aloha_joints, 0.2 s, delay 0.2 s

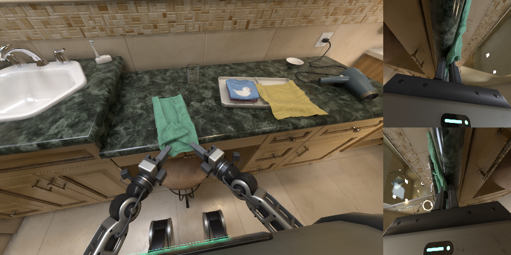R joints -22 21 -24 120 -141 11 59, 378 -55 2, 80 58 -14, -11 -9 -99, 6. L joints -25 12 -23 119 -143 12 53, 375 41 1, 83 -53 -14, 12 -8 99, 10. Torso joints 316. Base. Head -8 50. Camera 116 -11 430, 64 -9 -77, -14 -99 0
[-0.445, 0.203, -0.393, 2.085, -2.493, 0.213, 0.916, 0.09, -0.388, 0.358, -0.420, 2.089, -2.460, 0.184, 1.023, 0.06, 0.316, 0.000, 0.000, 0.000, -0.139, 0.873]

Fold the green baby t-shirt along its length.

[-0.446, 0.201, -0.391, 2.088, -2.494, 0.217, 0.916, 0.05, -0.386, 0.360, -0.422, 2.087, -2.457, 0.179, 1.021, 0.00, 0.316, 0.000, 0.000, 0.000, -0.140, 0.875]
